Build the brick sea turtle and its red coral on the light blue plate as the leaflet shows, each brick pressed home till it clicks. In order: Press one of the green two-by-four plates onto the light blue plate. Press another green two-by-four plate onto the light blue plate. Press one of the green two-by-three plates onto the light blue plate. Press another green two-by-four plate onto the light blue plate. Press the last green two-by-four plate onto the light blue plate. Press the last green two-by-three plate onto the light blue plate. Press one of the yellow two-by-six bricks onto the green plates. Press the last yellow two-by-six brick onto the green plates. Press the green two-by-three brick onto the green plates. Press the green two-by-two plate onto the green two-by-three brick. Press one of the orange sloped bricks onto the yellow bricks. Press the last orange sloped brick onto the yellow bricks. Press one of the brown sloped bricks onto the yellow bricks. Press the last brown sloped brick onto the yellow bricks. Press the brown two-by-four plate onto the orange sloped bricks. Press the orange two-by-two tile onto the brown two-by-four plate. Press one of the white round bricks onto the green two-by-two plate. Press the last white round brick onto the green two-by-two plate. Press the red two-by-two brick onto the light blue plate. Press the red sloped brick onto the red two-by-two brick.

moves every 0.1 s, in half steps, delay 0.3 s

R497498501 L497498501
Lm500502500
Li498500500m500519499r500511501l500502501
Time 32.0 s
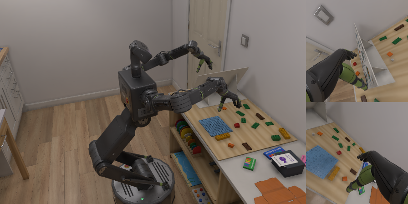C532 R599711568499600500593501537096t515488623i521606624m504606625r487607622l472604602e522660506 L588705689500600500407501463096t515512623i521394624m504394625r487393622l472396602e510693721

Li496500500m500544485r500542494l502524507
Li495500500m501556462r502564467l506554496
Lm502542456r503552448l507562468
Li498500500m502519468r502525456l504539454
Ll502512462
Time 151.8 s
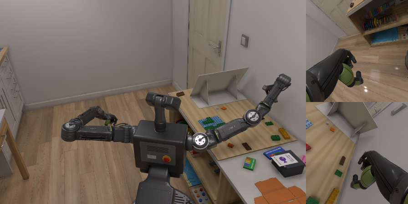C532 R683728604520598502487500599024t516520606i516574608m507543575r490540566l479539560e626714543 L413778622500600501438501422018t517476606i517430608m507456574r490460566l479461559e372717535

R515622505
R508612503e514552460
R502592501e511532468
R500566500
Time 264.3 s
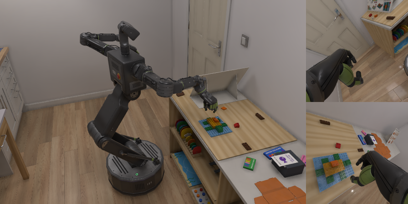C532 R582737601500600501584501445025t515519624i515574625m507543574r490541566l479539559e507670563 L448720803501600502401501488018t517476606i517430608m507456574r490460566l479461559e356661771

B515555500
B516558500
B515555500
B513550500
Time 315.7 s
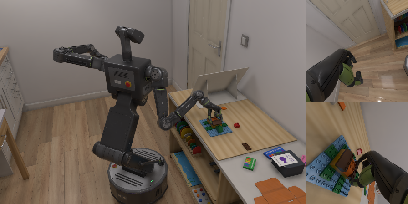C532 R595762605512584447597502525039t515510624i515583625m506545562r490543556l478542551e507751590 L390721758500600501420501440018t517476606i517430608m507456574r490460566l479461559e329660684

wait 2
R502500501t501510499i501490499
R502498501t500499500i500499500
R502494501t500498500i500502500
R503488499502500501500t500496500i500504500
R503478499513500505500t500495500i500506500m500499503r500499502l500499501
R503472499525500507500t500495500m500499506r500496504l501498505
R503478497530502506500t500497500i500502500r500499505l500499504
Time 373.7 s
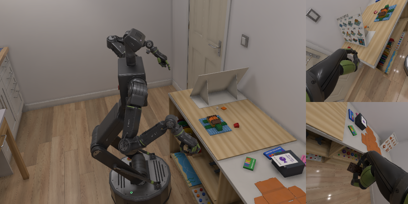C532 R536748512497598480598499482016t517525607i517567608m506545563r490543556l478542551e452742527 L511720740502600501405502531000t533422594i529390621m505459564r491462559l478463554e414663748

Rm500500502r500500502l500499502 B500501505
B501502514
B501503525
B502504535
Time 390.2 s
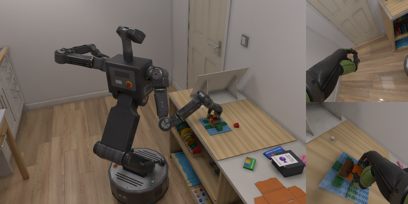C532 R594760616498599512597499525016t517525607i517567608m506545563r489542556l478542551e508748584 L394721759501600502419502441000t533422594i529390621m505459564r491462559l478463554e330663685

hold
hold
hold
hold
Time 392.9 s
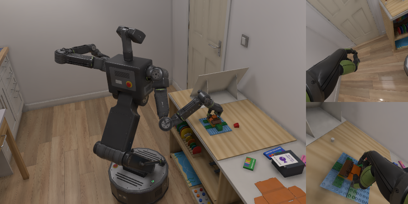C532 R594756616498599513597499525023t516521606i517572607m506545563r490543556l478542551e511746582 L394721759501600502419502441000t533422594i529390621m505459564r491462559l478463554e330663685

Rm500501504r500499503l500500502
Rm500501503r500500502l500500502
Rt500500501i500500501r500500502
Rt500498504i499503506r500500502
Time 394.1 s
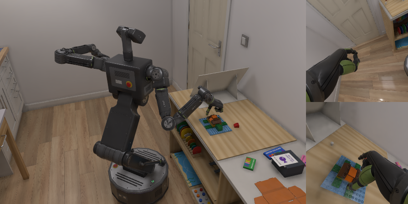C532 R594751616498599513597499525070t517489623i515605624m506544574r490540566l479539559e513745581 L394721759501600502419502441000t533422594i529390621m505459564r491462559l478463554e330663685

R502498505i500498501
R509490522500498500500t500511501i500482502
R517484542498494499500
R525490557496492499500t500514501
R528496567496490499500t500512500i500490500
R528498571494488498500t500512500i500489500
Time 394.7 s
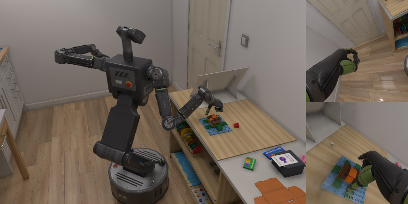C532 R595750619498599513596499526061t515494624i515595626m506544574r490540566l479539559e517745582 L394721759501600502419502441000t533422594i529390621m505459564r491462559l478463554e330663685

R528500571494486498500t500513500i500489500
R528500571494486498500t500512500i500489500
R527500569494486498500t500510500i500494500
R527504569494486498500t500509500i500494500
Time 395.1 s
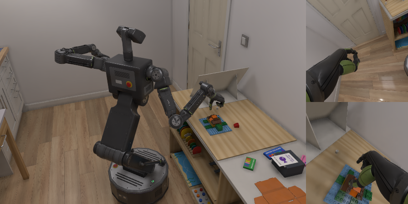C532 R600749632498600508594499534038t515509624i515580626m506544574r490540566l479539559e529743585 L394721759501600502419502441000t533422594i529390621m505459564r491462559l478463554e330663685

R527510569496486499500t500499499i500496499
R524520565496486499500t500506499i501488498m500500498r500500498l500500499
R523530561497488497500t500501500i500497500m499500500r501500500l500500501
R517546548497490497500t501511498i501491498m500500499r500500499l500500499
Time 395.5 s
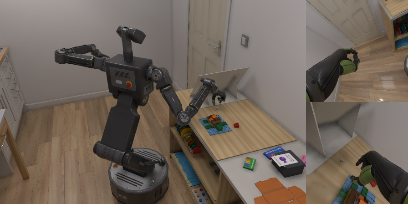C532 R606750647498600504590500544022t515521625i515571626m506544574r490540566l479539559e540741590 L394721759501600502419502441000t533422594i529390621m505459564r491462559l478463554e330663685

R513554536497490497500t500502501i499504501m500500501r500500501l500500501
R508550520
R504538508
R499522502500500500500
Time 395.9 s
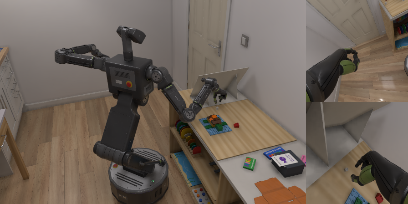C532 R610758658499600501586500551012t516526623i516563624m506543573r490540565l479539559e543741595 L394721759501600502419502441000t533422594i529390621m505459564r491462559l478463554e330663685

Ri500501500
hold
hold
R494512504
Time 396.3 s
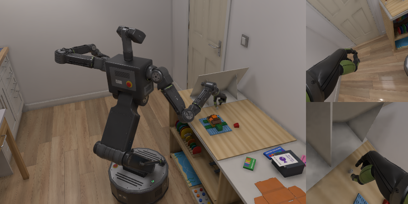C532 R611765660500600500585500553016t515525625i515568626m506544574r490540566l478539560e542742595 L394721759501600502419502441000t533422594i529390621m505459564r491462559l478463554e330663685

R489524509
R491528507
R497520503
R500512500
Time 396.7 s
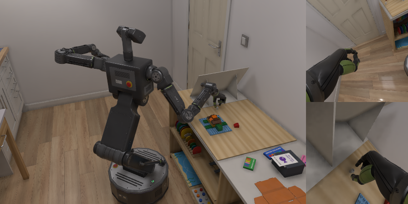C532 R610767661500600500585500553017t515525625i515568626m506544574r490540566l478539560e540743595 L394721759501600502419502441000t533422594i529390621m505459564r491462559l478463554e330663685

hold
hold
hold
Rt500507500i500494500
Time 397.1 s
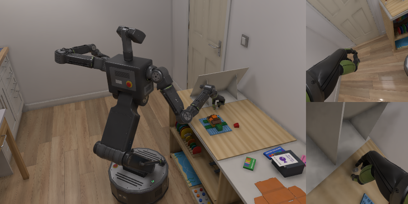C532 R609770661500600500585500553017t515525625i515568626m506544574r490540566l478539560e539744595 L394721759501600502419502441000t533422594i529390621m505459564r491462559l478463554e330663685

hold
Rt500507500i500494500
Rt500506500i501494500
Rt500506500i501494500
Rt500506500i501494500
Rt500504498i500496498
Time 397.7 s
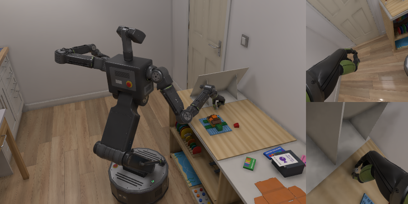C532 R609770661500600500585500553006t515532625i515563626m506544574r490540566l478539560e539744595 L394721759501600502419502441000t533422594i529390621m505459564r491462559l478463554e330663685

Rt500505498i500495498m500500498r500500498l501500498
Rm500500497r500500497
Rl501500497
Rm500500497r500500497
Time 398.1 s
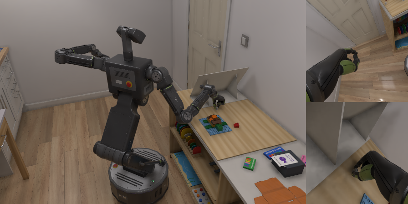C532 R609770661500600500585500553003t515534625i516560626m506544574r490540566l478539560e539744595 L394721759501600502419502441000t533422594i529390621m505459564r491462559l478463554e330663685

hold
Rm500500497r500501498l500501498
Rt500503499i500498499m500500499r500501500l500500499
Rt500501500i500499500m500500501r500500501l500500501
Rt500498500i500502500
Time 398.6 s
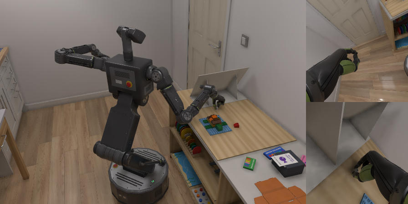C532 R609770661500600500585500553003t515534625i516560626m506544569r490541561l479540556e539744595 L394721759501600502419502441000t533422594i529390621m505459564r491462559l478463554e330663685

Rt500495500i499504500
Rt500494500i499506500m500500502r500500501l500500501
Ri499504500m500500502r500500502l500500501
Rt500498500i500502500m500500502l500500502
Rm500500502r500500502
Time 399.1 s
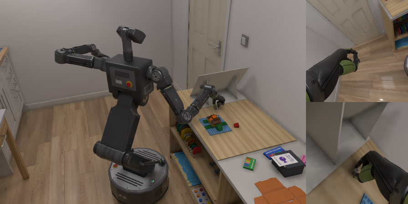C532 R609770661500600500585500553009t515530625i515563626m506544571r490540563l479540557e539744595 L394721759501600502419502441000t533422594i529390621m505459564r491462559l478463554e330663685

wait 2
R502500501
R503500497
Rr500500501
R503500499
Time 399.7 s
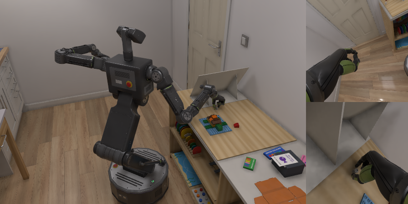C532 R609770661500600500585500553012t515528625i515565626m506544574r490540565l479540559e539744595 L394721759501600502419502441000t533422594i529390621m505459564r491462559l478463554e330663685

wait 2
Rt500507500i500494500
hold
Ri501494500
Rt500506500i501493500
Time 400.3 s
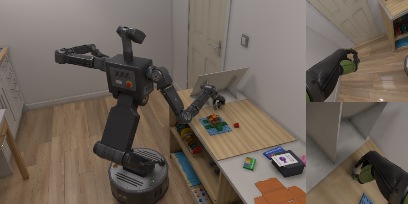C532 R610770660500600500585500553012t515528625i515565626m506544574r490540566l479540559e539744595 L394721759501600502419502441000t533422594i529390621m505459564r491462559l478463554e330663685

Rt500505498i501494498r500500499
Rt501506498i501494498m500500497r500500497l500500498
hold
Rm500500497r500500497l500500497
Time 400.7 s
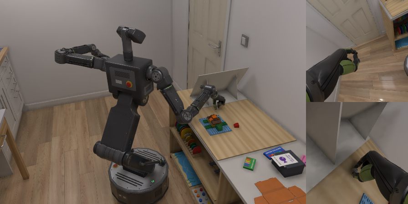C532 R610770660500600500585500553004t515533626i516560627m506544574r490540566l479540559e539744595 L394721759501600502419502441000t533422594i529390621m505459564r491462559l478463554e330663685

Rm500500497r500500497
hold
Rm500500497r499501498l501501498
R502492501t501507498i501493498
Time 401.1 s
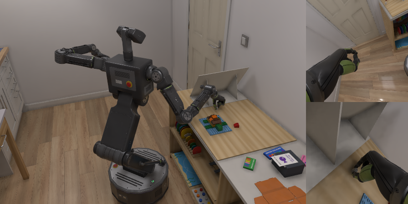C532 R610770660500600500585500553004t515533625i516560626m507544570r491540562l478540556e539744595 L394721759501600502419502441000t533422594i529390621m505459564r491462559l478463554e330663685

R501458498t501512496i501489496m500500498r500501498
R499420491t501514495i502487495m500500497r500501498l500501498
R492406461500494500500t501514495i502486495r500501497
R486414425500488500500m500500497l500500498
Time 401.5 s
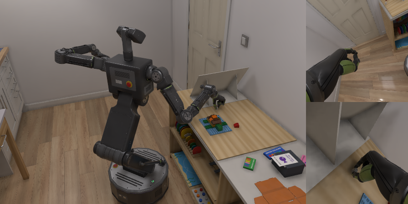C532 R610767660500600500585500553003t515534625i516560626m507544567r490541560l479541554e540743595 L394721759501600502419502441000t533422594i529390621m505459564r491462559l478463554e330663685

R479444395499482502500r500501498l500500498
R474472379501478503500
R473492370501476503500
R473498370499474502500
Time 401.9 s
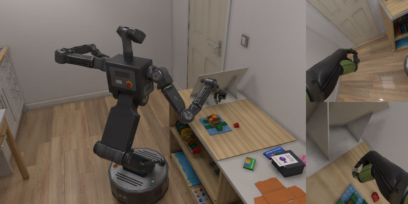C532 R607750646500600500580500559003t515534624i516559626m507544564r490542557l478541552e540738586 L394721759501600502419502441000t533422594i529390621m505459564r491462559l478463554e330663685

R473500370499474502500t502514496m500501499r499501499e442494461
R474504373499476502500
R476518386499480502500
R481534407498484499500
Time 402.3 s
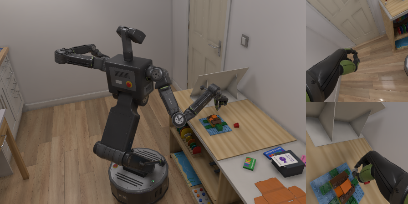C532 R601749618500600501568499573003t515534624i516559626m507545564r490543557l478541551e526737575 L394720759501600502419502441000t533422594i529390621m505459564r491462559l478463554e330663685

R488544443498490499500
R496540475
R499524496
hold
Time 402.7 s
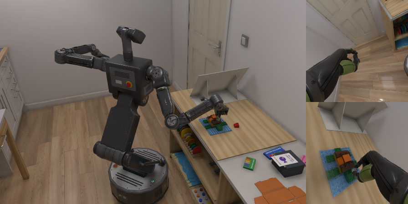C532 R596755598500600502559499581003t515534624i516559626m507545563r489543556l478541551e517736571 L394720759501600502419502441000t533422594i529390621m505459564r491462559l478463554e330663685

hold
R499500502
hold
hold
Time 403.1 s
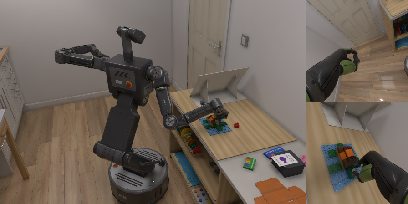C532 R596758598500600501558499581003t515534624i516559626m507545563r489543556l478541551e516737572 L394721759501600502419502441000t533422594i529390621m505459564r491462559l478463554e330663685

hold
hold
hold
R502498501
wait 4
R501504503498498499500
